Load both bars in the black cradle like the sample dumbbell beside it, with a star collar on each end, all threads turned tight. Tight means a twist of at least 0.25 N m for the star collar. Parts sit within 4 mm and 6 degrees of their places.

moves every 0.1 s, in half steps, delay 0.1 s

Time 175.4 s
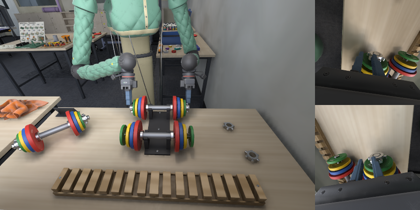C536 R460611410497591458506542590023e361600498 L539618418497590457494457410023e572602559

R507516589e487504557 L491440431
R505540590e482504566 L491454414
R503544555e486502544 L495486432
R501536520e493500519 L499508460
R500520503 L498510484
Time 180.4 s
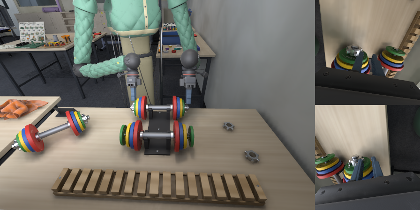C536 R463620426497590457506543590023e358601509 L536611401497591458495458409023e569602540

hold
hold
R500498503
R498496496
R499480463
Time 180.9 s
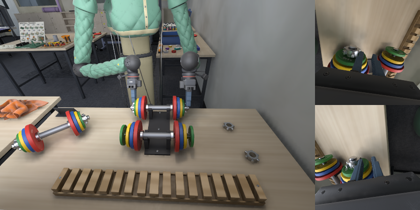C536 R463621425497590457506543590023e358601510 L536611401497591458494458410023e568602539

R497464428e521500437
R496456411e522496422
R495458415500498500500e521494429 L499502507
R500470483e511498477 L501514540
R504484554e499504521 L502530576
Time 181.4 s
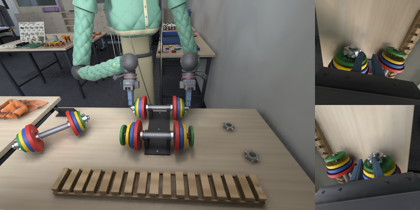C536 R462612409498591458505542591023e362601497 L536613404497591458495458409022e569602543

R508512596e490506554 L504536595
R507534595e486504561 L504534592
R504542556e490502540 L502494538
R500538508e499500510 L496454472
R497508456e509500473 L494446422
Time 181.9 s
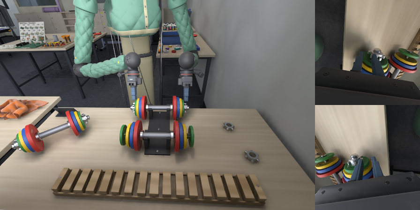C536 R464620425497590457505543590023e359601508 L537613414497590457495457410023e571602555

R494476422e517498444 L492458407
R492456410e522496430 L493486429
R492454421e520494436 L495510470
R498466490e511500477 L501524528
R506484558e499504524 L503532575
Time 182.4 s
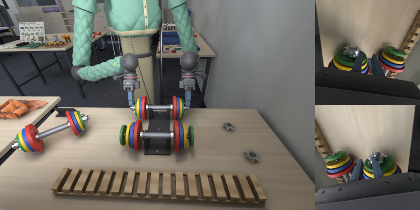C536 R463612409498591458505542591023e362601496 L536613403497591458495458409022e569602543

R508512596e490506554 L505538596
R507536592e486504558 L505534588
R504546556e491502541 L501498537
R500538514e496500516 L496454472
R500524494e501500501 L492444424
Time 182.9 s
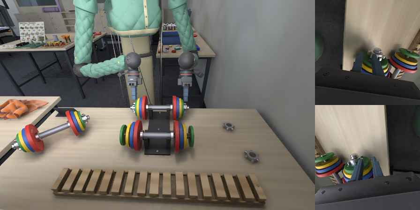C536 R464621426497590457505543590023e359601509 L536613414497590457495457410023e571602554

Re503500497 L492460410
L493484432
L496506466
L500508492
hold
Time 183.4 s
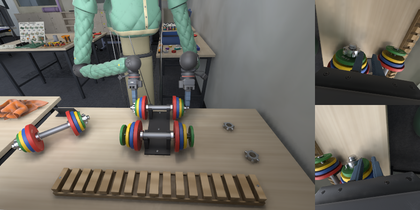C536 R464621426498591458505543590023e359601509 L535611401497591458494458410023e568602539

hold
R499500499
R499500499 L499498499
hold
L497496500
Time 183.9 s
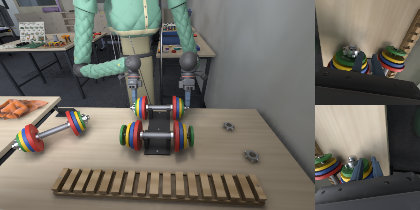C536 R464621426498591458505542590023e359601509 L535612401497591458494458410023e568602539

R499498501
hold
L499498501
hold
hold
R499486480 L502510532
